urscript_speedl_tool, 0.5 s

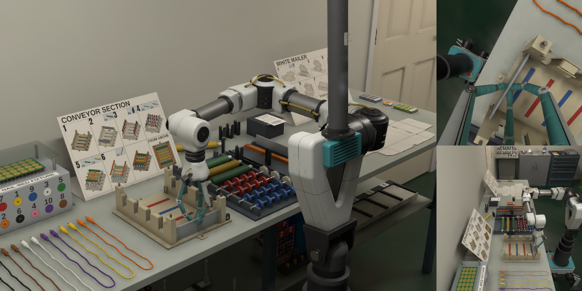R -62 984 1722, 1 100 -3, -67 3 74, 4, tips 0 -11 199, 6 5 198, -5 4 199. Base. Camera 1033, 0 39 92, 100 -1 0

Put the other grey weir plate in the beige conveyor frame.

speedl(in_tool([0.000, 0.000, 0.000, 0.00, 0.00, 0.00]), a=5)
rq_move(230)
set_thumb([0.000, -0.009, 0.000])
set_index([0.012, 0.007, 0.002])
set_middle([-0.013, 0.008, 0.000])
set_base([0.000, 0.000, 0.000])
